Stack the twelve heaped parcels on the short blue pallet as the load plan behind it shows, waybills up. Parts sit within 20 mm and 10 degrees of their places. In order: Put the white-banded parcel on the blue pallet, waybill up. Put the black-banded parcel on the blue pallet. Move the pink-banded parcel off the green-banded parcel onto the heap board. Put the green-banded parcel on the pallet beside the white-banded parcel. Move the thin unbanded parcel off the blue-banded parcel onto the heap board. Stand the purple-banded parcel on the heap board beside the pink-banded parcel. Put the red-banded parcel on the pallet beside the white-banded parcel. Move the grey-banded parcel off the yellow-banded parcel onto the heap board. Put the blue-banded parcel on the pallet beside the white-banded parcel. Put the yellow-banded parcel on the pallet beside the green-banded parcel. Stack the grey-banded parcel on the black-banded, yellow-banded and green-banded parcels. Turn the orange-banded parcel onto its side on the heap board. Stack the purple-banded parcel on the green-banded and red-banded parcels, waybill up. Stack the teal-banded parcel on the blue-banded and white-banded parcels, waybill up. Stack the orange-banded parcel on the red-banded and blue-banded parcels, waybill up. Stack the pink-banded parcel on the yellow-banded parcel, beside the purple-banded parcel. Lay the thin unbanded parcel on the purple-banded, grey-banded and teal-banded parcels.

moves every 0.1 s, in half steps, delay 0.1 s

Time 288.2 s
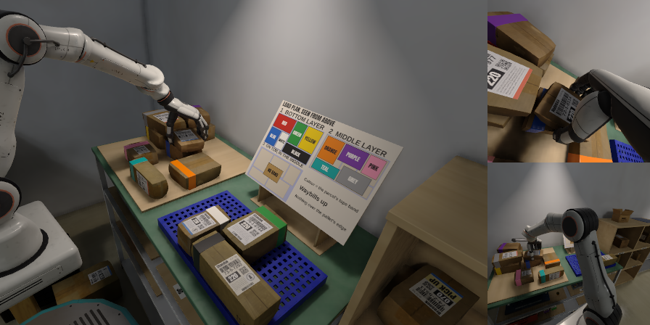C531 R442624512500600500586500552101t521504676i530627678m505627678r482627673l461627655e373521405

Rt500513501i500500501m500503500
Rt501523501i500497501m500502500r500504500
Ri499493501m500497500r501498500
R501494498i499488500m501492499l500497501
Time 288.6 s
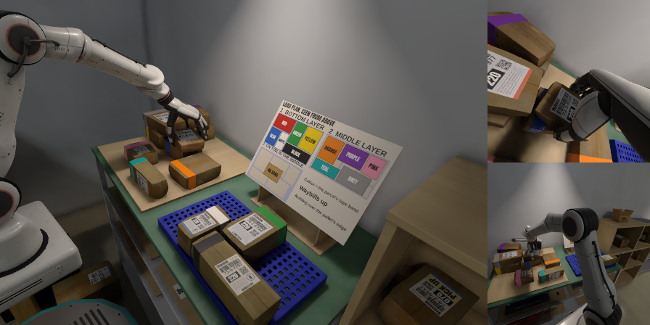C531 R442624512500600500586500552099t522508677i530629679m505629678r482629673l461629654e373521405

R501480498t500516499
R501460498
R498436499m500494500r500497500
R499422497
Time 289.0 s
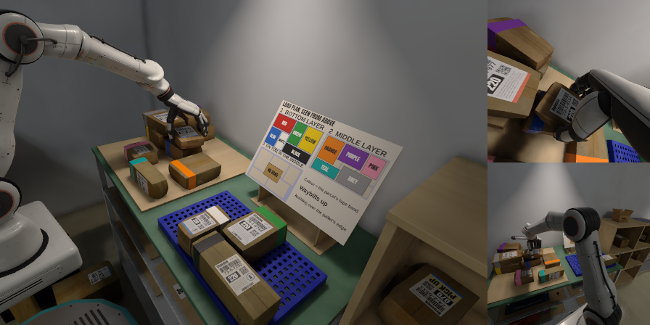C531 R442618512500600500586500552098t522507677i530627678m506627678r482627673l461627655e373520404

R501428498
R501450498
R500474500
hold
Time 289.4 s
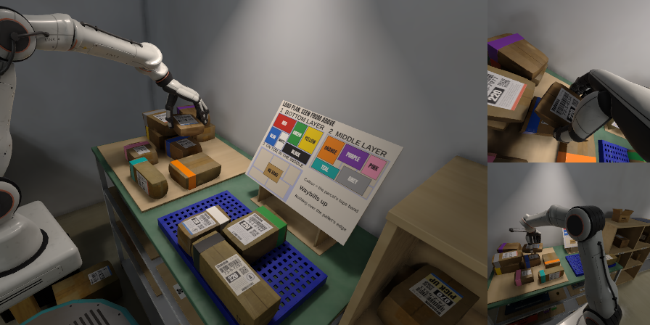C531 R442605513500600500586500552098t522507677i530627678m505627678r482627673l460627655e371518401

hold
R499498496
R501494496
R514486496500498500500t499518500i500491500m500495500r500497500
R532482498
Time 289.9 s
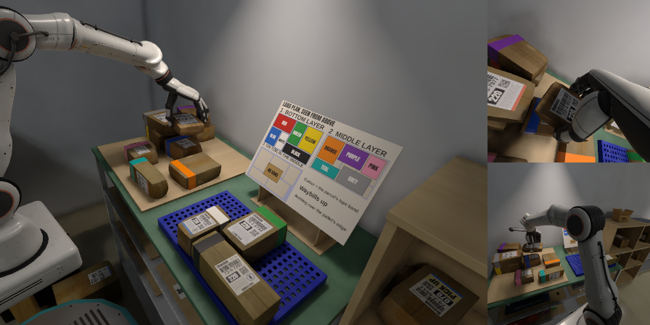C531 R442605513500600500586500552098t522507677i530627678m505627678r482627673l460627655e371518401

R559500498500496500500
R580524500500494500500
R589542497502492501500
R591544497502492501500
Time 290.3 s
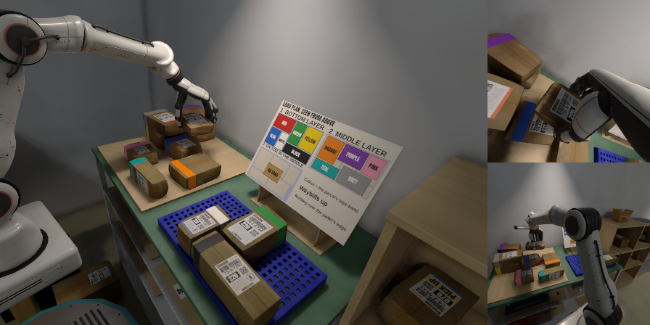C531 R454606513500600499584501554098t522507677i530627678m505627678r482627673l460627655e377521404

R591546497503494499500
R591548497503494499500
R587552496503494499500
R587556498503494499500
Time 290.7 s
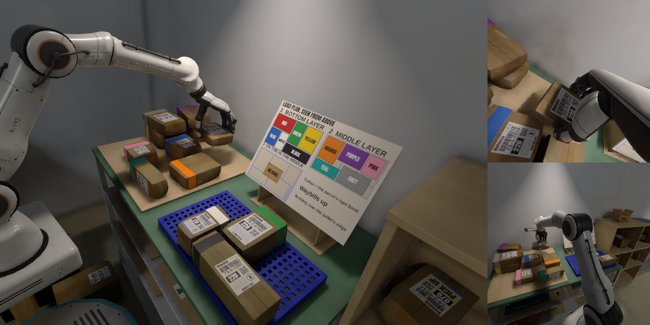C531 R473616513499600499581501559098t522507677i530627678m505627678r482627673l460627655e388528410

R586560500501494498500
R582560499501494496500
R570562497503496497500
R554562496503496499500
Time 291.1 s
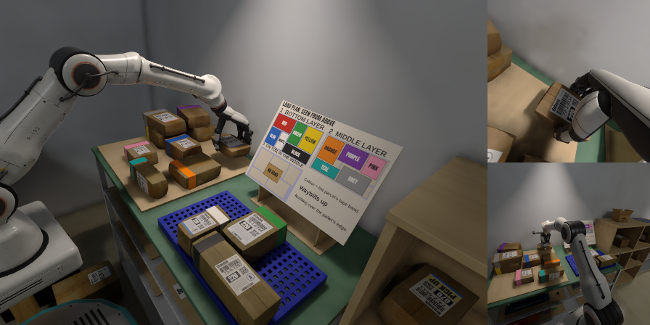C531 R492629513499600498577502563098t522507677i530627678m505627678r482627673l460627655e401540416

R532552499
R511536499t499514500i500493501m500496500r500498500
R500516500t500505500i500498500m500499500r500499500
Rt500499500i500501500m500501500r500501500l500501500
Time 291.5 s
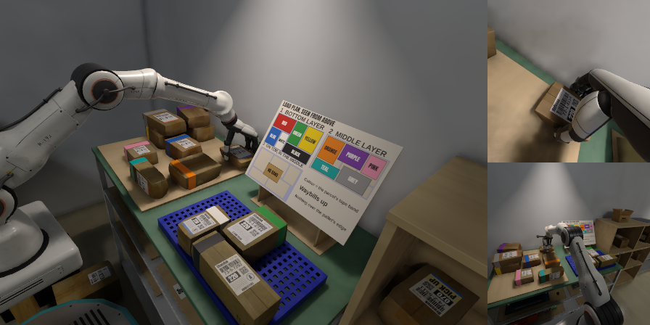C531 R500640513499600499576501565098t522507677i530627678m505627678r482627673l460627655e407547418

Rt500499500i500501500m500501500r500501500
Rt500499500i500502500m500502500r500502500l500502499
Rt500499500i500502500m500502500r500503500l500503499
Rt500495500i500505500m500505500r500506500l500508497
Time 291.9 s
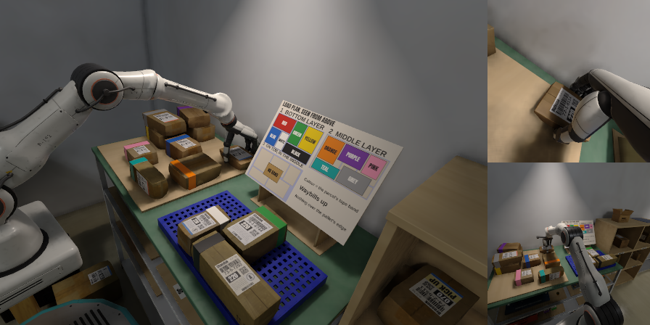C531 R500641513500600499576501565103t522505677i530629678m505629678r482628673l461627655e407548419

R499498497t500491500i500506500m500506500r500507500l500510496
Rt500494500l500508497
hold
hold
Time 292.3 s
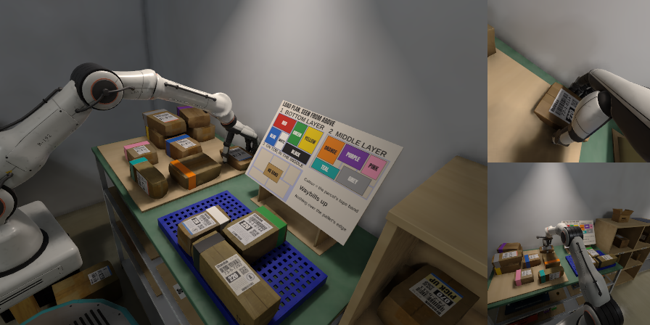C531 R500641513500600499576501565117t522497677i530635678m505635678r482635673l461634652e407547418

hold
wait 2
R496498499
hold
hold
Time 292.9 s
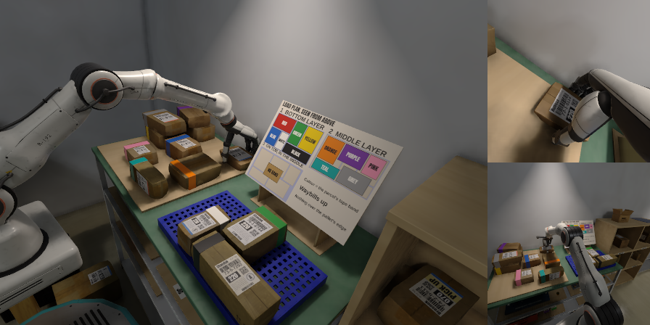C531 R500641513500600499576501565117t522497677i530636678m505635678r482636673l461637651e407547418

hold
R498470499
R495442503
R483426515504502501500
R465434531505504504500
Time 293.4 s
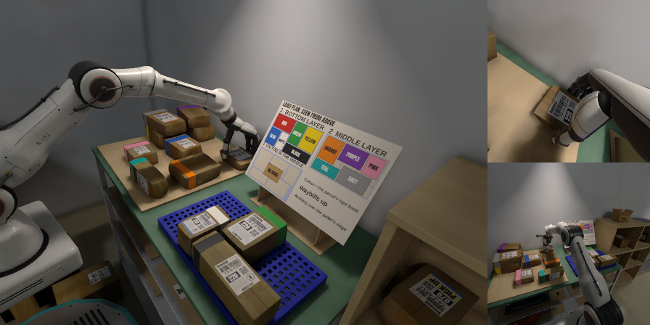C531 R499635513500600500576500565117t522497677i530636678m505635678r482636673l461637651e406545418

R446444550506504506500
R434450563508504507500t500497500i500503500m501504500r501504500l500502499
R429458566510506507500t500491500i500509500m501509500r501509500l500506497
R429460566510506507500t500491500i500509500m500510500r500510500l500507496
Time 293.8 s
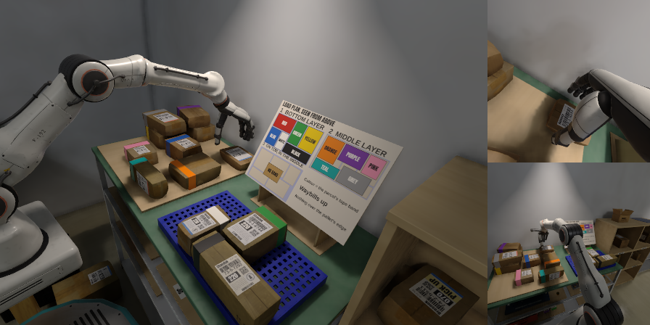C531 R489623524496600505578500562119t522496677i530637678m505636678r482637673l461638651e401543419

R431458566510506507500
R428458568510506507500t500498500i500501500
R429460566510506507500l500500501
R430460564510506507500l500498501
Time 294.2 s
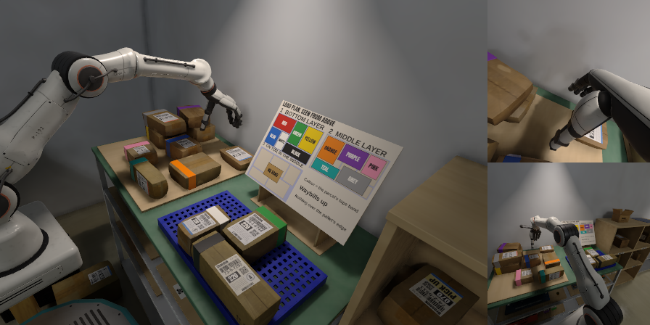C531 R473614539491599513581500558136t521487676i530645678m505646678r482647673l461645647e395542423

R428462568512506508500l499500500
R429468566512506508500l499501499
R428476568512506508500
R429482566510506507500
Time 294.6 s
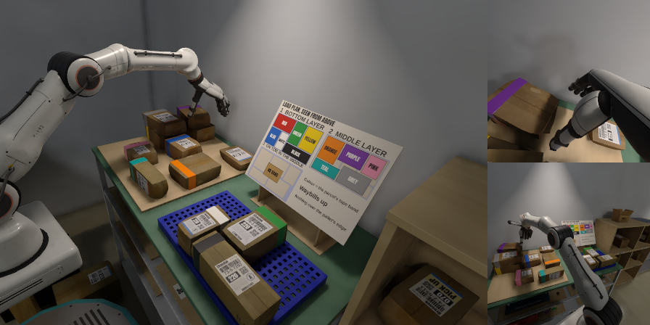C531 R457607555486597521584500554136t521487676i530646678m505646678r482647673l461641649e389544428

R437488560511504506500
R453496544509504505500
R474498521
R492498504
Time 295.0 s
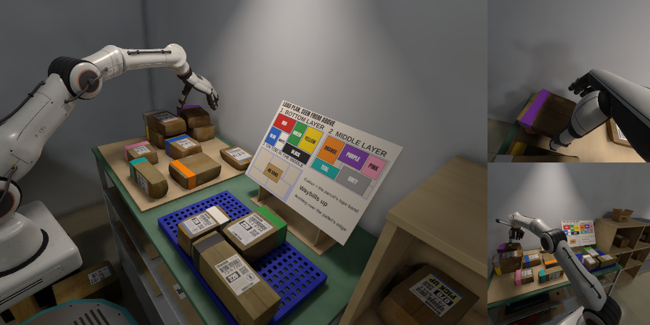C531 R443604568483594528586500551136t521487676i530646678m505646678r482647673l461640649e385548434

hold
hold
hold
hold
hold
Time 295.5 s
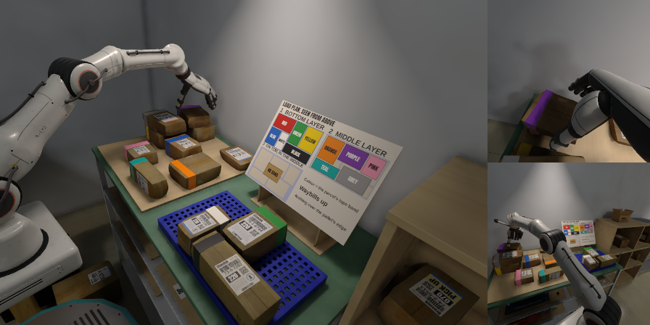C531 R442604569483594529586500550136t521487676i530646678m505646678r482647673l461640649e385548435

hold
R502496494
hold
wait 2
R500516500
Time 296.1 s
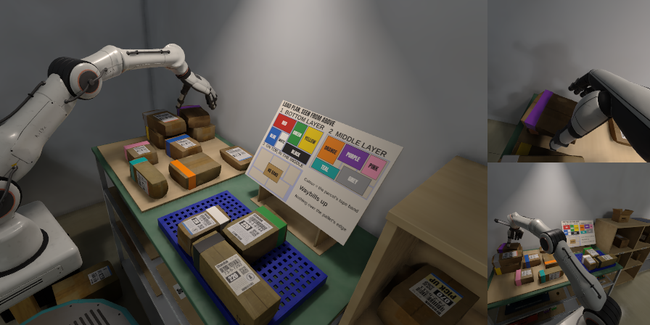C531 R443604569483594529586500550136t521487676i530646678m505646678r482647673l461640649e385548434

R499536502
R500552500
R501550498
R501540496
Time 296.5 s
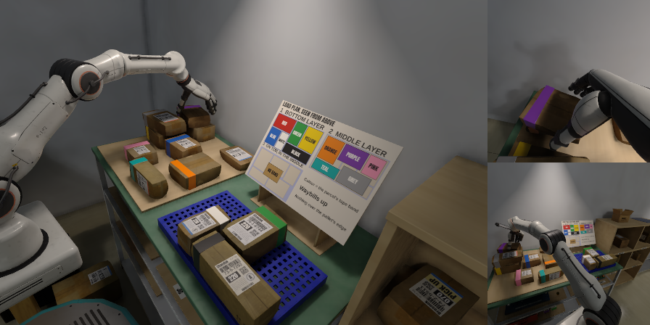C531 R443613569483594529586500551136t521487676i530646678m505646678r482647673l461640649e385549435

R499526496
R499510496
hold
hold
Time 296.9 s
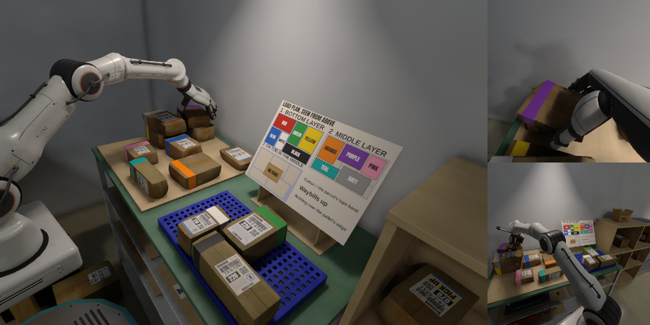C531 R443618569483594529586500550136t521487676i530646678m505646678r482647673l461640649e385549435

Rt500504501i500497500m500498500r500498500l500496502
Rt500510501i500492500m500492500r500492500l500494503
Rt500513500i500488500m500488500r500489500
Rt500510500i500489500m500488500r500489500l499499500
Rt500498500i500499500m500501500r500494500
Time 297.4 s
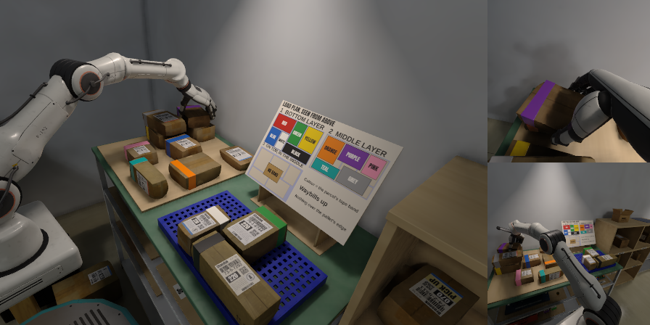C531 R443618569483594529586500550117t522497677i530635678m505636678r482637673l461635652e385549435

Rt500506502i500499501m500502500
Rt500518502i499495501m500499500r500500499l500503499
Rt500525502i499490501m500495500l500503499
R501494498t499521502r500496500l500501500
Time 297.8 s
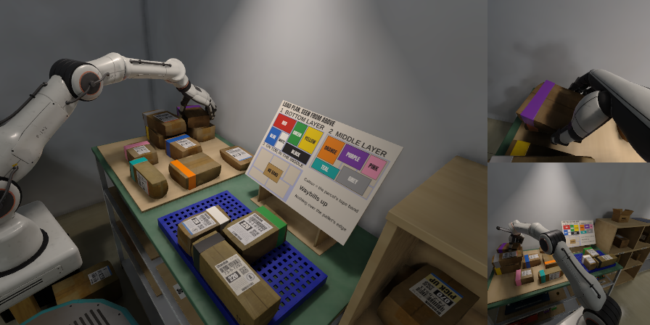C531 R443618569483594529586500551115t522499677i530635678m505636678r482635672l461634652e385549435

R501480498t500520501i500486501m500494500r500493501l500497501
R501464498m500493500
R501452496l501500500
R501454496i500488501m501495500l501498501
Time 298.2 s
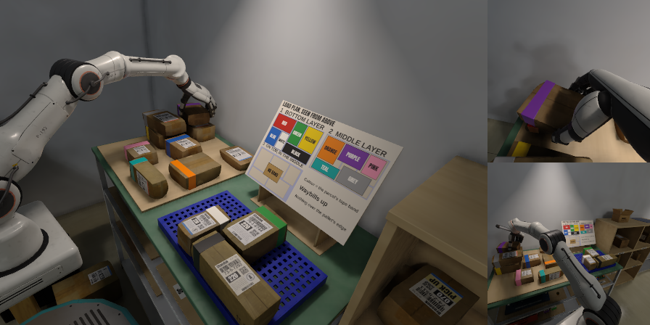C531 R443613569483594529586500550113t522499677i530633678m505634678r482634672l460633653e385549435

R501470496
hold
hold
hold
R494468492498500499500
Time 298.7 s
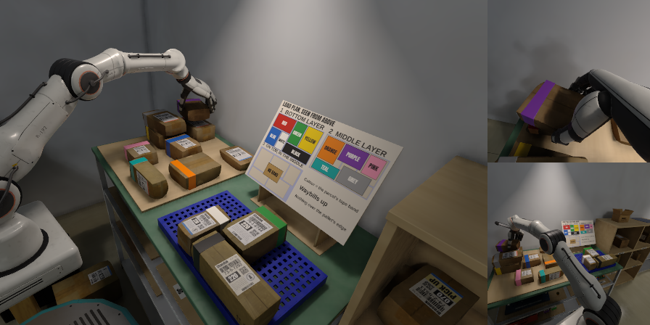C531 R443609569483594529586500550113t523499677i530633678m506634678r482633672l461633653e385549435

R486442485497500497500
R468424469490498493500t498521501m500496500l500498501
R452432451480496490500
R437438440473496485500
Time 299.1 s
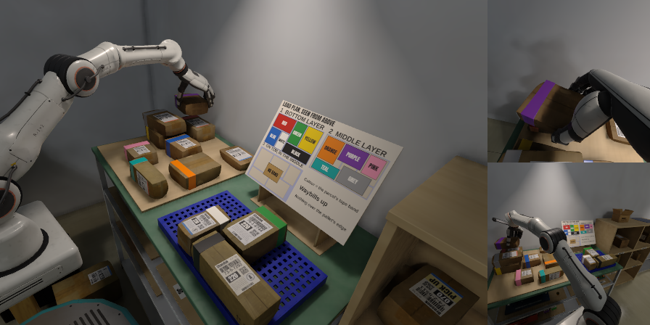C531 R440600566485596525586500551113t523499677i530633678m506634678r482633672l461633653e383545433

R429452433468494482500
R424460434466494481500
R428468437466494483500
R426472441464494482500
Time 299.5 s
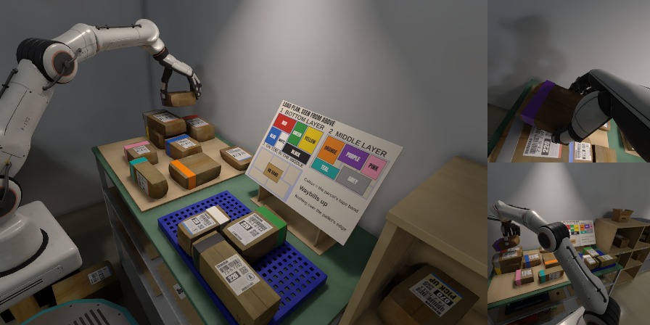C531 R426589552497600505585499553113t522499677i530633678m505634678r482633672l460632653e373536428

R428474444464494480500
R428478448466494481500
R429480452464494480500
R432484457464496480500
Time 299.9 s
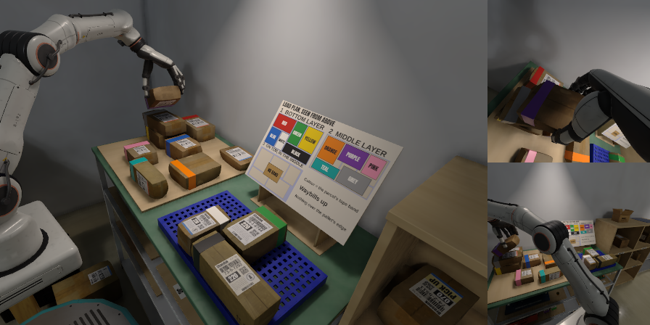C531 R411584539512598482583500556113t523499677i530633678m505634678r482633672l460632653e364533426

R432488462466496481500
R436490465466496481500
R436492469467494479500
R437502474465494478500
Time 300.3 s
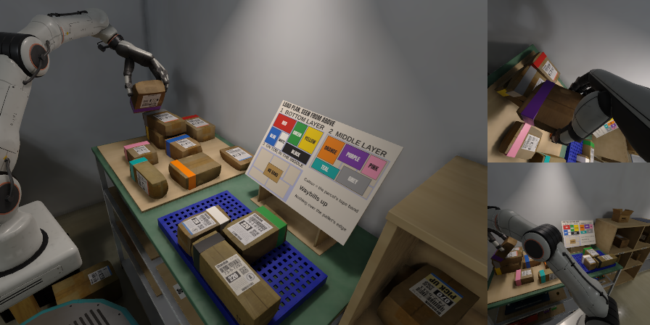C531 R398580530528588461581500558113t523499677i530633678m505634678r482633672l460632653e355535430

R438510476465496478500
R441536481467498479500
R440564483467496477500
R443588486467496477500
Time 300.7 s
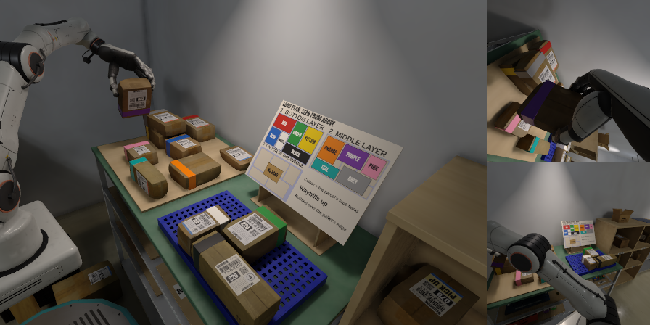C531 R385582525542571444580500561113t523499677i530633678m505634678r482633672l460632653e347542436

R447600489467496477500t497521501m500496500r501495501l501498501
R449606494469496478500
R454606498471498478500
R465600499478498485500r501496500l501500500
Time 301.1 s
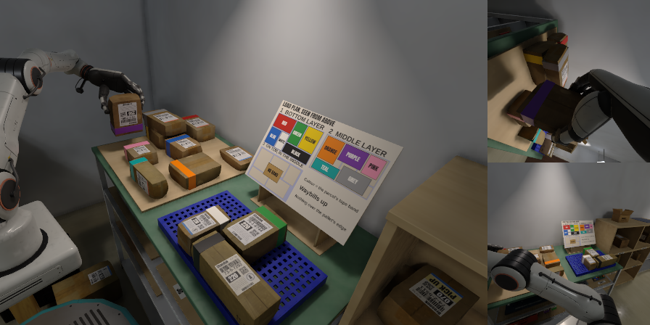C531 R374601523555548432578500563113t523499677i530633678m505634678r482633673l460632653e338555443

R477590499485498489500
R490564497
R497544497496500499500t497516501i500492501m500497500r500497500
R501516496t499505501i500497501m500499500r500499500
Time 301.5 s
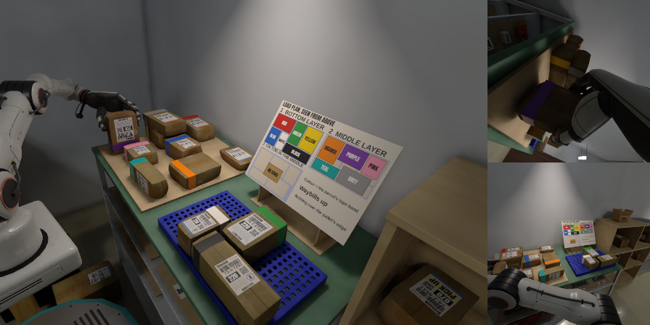C531 R369620523560534427577501564113t522499677i530633678m506634678r483633673l461633653e333571449

R499504496t500499500i500501500m500501500r500501500l499500500
Rt501499500i500501500m500501500r500501500l500501500
Rt500499500i500502500m500502500r500502500l500502499
Rt501499500i500502500m500503500r500503500l501503499
